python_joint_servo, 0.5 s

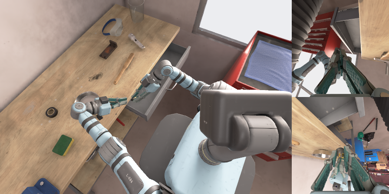R joints 11 30 125 66 -87 -31, 396 -152 970, 39 65 -65, -87 49 -4, 19. L joints 60 -15 34 52 -108 -80, 431 -93 987, -44 -75 -50, 90 -38 -22, 0. Torso joints 362. Camera 121 132 1741, 27 -36 -89, -85 -52 -4
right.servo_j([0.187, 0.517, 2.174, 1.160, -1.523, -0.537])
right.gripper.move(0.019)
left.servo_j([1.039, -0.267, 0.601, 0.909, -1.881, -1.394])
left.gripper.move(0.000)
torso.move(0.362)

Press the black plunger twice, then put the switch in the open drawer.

right.servo_j([0.195, 0.500, 2.172, 1.164, -1.542, -0.557])
right.gripper.move(0.000)
left.servo_j([1.023, -0.274, 0.621, 0.904, -1.879, -1.386])
